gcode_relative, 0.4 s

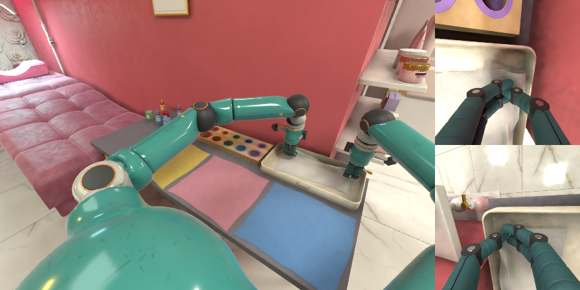R 707 -195 31, 31 1 -95, -95 0 -31, 0, tips 0 -7 146, 12 0 146, -12 5 148. L 705 11 30, 31 0 -95, 95 0 31, 0, tips 0 -3 142, 12 1 145, -12 5 143. Base. Camera 15 -157 503, 65 52 -55, 61 -79 -2

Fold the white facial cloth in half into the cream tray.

T1 G91 G1 X1.3 Y0.5 Z-3.2
T2 G91 G1 X1.2 Y-0.2 Z-2.5
T2 M100 (thumb) 0.0 -26.0 -17.2
T2 M100 (index) 0.0 25.8 -13.9
T2 M100 (middle) 0.0 25.1 -13.2
